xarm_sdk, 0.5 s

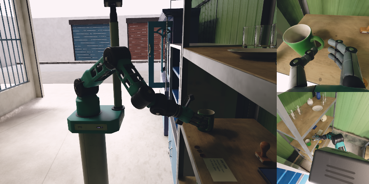R 303 622 88, -24 88 -42, 97 26 -2, 22, tips 0 -19 122, 19 18 123, 0 18 123, -19 18 123. Camera 1144 401 458, -96 -7 -27, -7 100 -2
arm.set_servo_cartesian([302.5, 622.3, 87.7, -177.7, -65.2, 102.8])
arm.set_gripper_position(179)
arm.move_thumb(0.0, -19.3, 121.5)
arm.move_index(19.3, 18.4, 123.1)
arm.move_middle(0.0, 17.9, 122.8)
arm.move_ring(-19.3, 18.3, 122.7)

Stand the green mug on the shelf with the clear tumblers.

arm.set_servo_cartesian([297.0, 638.5, 75.3, -177.7, -65.2, 102.8])
arm.set_gripper_position(181)
arm.move_thumb(0.0, -19.4, 121.5)
arm.move_index(19.3, 18.5, 123.0)
arm.move_middle(0.0, 18.6, 122.6)
arm.move_ring(-19.3, 18.4, 122.7)
